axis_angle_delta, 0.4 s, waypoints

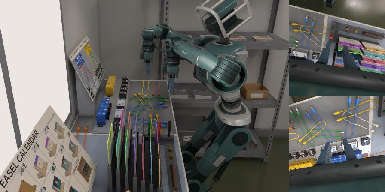R 415 -38 276, 0 0 -100, 0 100 0, 32. L 309 254 301, 0 0 -100, 0 100 0, 32. Base. Camera 428 1469 807, 0 -91 -41, -100 -1 2

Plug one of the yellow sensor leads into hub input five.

right position: 0.4 -13.3 -3.4; rotation: -0.36 -0.06 -0.93 26.3
left position: 0.0 0.0 0.0; rotation: -0.76 0.60 -0.27 0.1
base: 0.0 0.0 0.0
